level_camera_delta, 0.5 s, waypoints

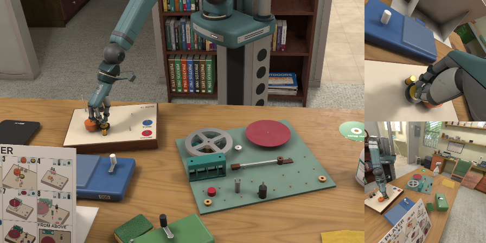R -337 833 1239, 0 100 0, -64 0 -77, 3, tips 15 36 125, 24 53 125, 6 56 125. Base. Camera 924, -4 57 82, 100 6 0

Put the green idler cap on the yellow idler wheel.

R502504500500500500497t500505499i500499500m500496498 B500500500
